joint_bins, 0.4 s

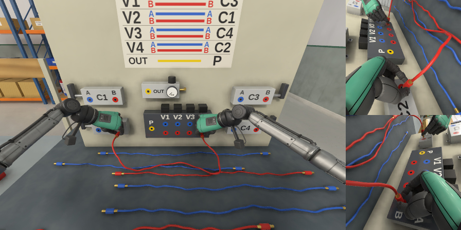R joints 72 37 -61 73 87 -50 -75, 678 -131 123, 60 -2 -80, 4 100 1, 1, tips 15 37 124, 16 59 126, 7 45 62, -11 44 56, -22 42 51. L joints 64 42 -42 72 86 -63 -84, 667 242 137, 57 5 -82, -8 100 0, 1, tips 13 -36 124, 18 -59 126, 6 -45 62, -10 -44 55, -22 -43 50. Torso joints 269. Base. Head 0 22. Camera 138 0 502, 89 0 -46, 0 -100 0

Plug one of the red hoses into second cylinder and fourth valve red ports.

128 128 128 128 128 128 128 0 128 128 128 128 128 128 128 128 128 128 128 128 128 128 128 127 129 129 129 128 131 126 0 128 128 128 128 128 128 128 128 128 128 128 128 128 128 128 128 128 128 128 128 128
